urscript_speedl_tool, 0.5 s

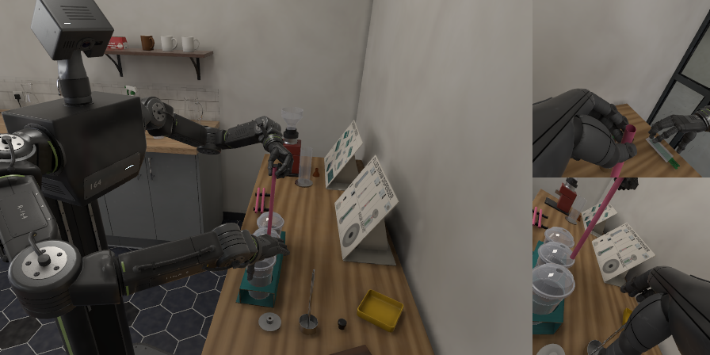R 8 543 648, 11 96 26, 65 -27 71, 81, tips 13 -12 103, 18 87 105, 3 91 105, -11 91 102, -23 88 86. L 34 411 881, -36 49 -79, -91 1 42, 8, tips 13 -29 105, 20 -50 105, 5 -50 105, -8 -35 52, -18 -33 47. Base. Camera 808, 1 43 90, 100 -2 0

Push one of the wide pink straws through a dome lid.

speedl(in_tool([0.000, -0.001, 0.000, 0.00, 0.00, 0.00]), a=5) # right
rq_move(0) # right
set_thumb([0.000, 0.000, 0.000]) # right
set_index([0.000, 0.000, 0.000]) # right
set_middle([0.000, 0.000, 0.000]) # right
set_ring([0.000, 0.000, 0.000]) # right
set_little([0.000, 0.000, 0.000]) # right
speedl(in_tool([0.001, 0.003, 0.010, -0.02, 0.04, 0.00]), a=5) # left
rq_move(255) # left
set_thumb([0.000, 0.000, 0.000]) # left
set_index([0.000, 0.000, 0.000]) # left
set_middle([0.000, 0.000, 0.000]) # left
set_ring([0.000, 0.000, 0.000]) # left
set_little([0.000, 0.000, 0.000]) # left
set_base([0.000, 0.000, 0.000])
